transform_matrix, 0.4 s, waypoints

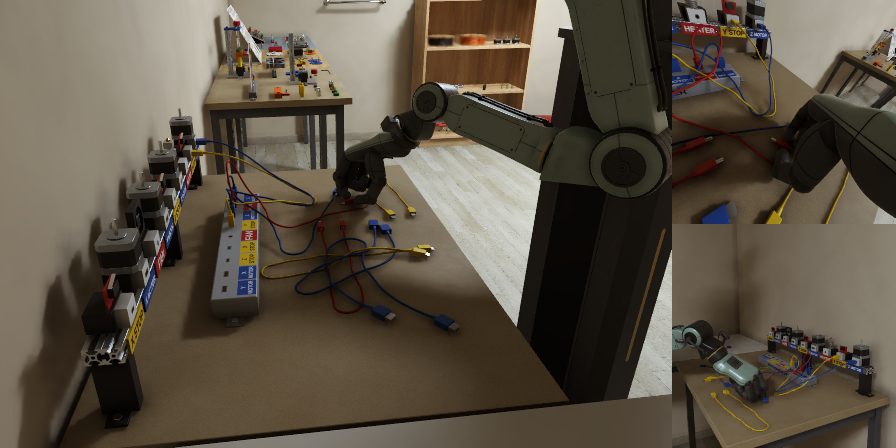R 286 -247 3, 32 11 -94, 31 -95 -1, 6, tips 22 38 129, 24 75 131, 8 53 89, -13 48 80. Base. Camera 678 674 434, -32 -84 -43, -93 36 -1
matrix: 0.894 0.315 0.318 0.286 0.294 -0.949 0.113 -0.247 0.337 -0.007 -0.941 0.003; gripper: 0.006; thumb: 0.022 0.038 0.129; index: 0.024 0.075 0.131; middle: 0.008 0.053 0.089; ring: -0.013 0.048 0.080
base: 0.000 0.000 0.000

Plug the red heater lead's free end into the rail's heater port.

matrix: 0.894 0.315 0.318 0.281 0.294 -0.949 0.114 -0.249 0.338 -0.009 -0.941 -0.002; gripper: 0.000; thumb: 0.022 0.045 0.129; index: 0.025 0.070 0.131
